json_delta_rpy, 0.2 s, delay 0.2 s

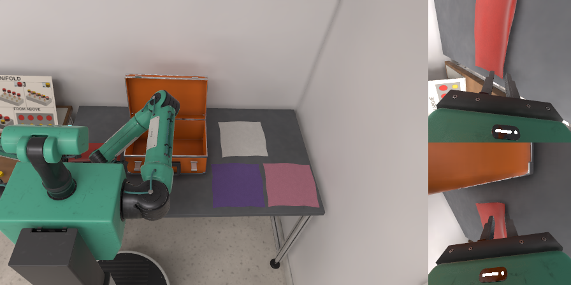R 497 13 46, 58 0 -81, -81 -1 -58, 24. L 493 216 45, 58 -1 -82, -82 0 -58, 25. Base. Camera -436 -363 1329, 64 -8 -77, -3 -100 8

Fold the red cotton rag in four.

{"right": {"position": {"x": 3.9, "y": 7.1, "z": 11.6}, "rotation": {"roll": -2.4, "pitch": 3.5, "yaw": 4.6}, "grip": 0.25}, "left": {"position": {"x": -21.1, "y": 8.3, "z": 24.1}, "rotation": {"roll": 0.4, "pitch": 5.8, "yaw": 0.0}, "grip": 0.29}}
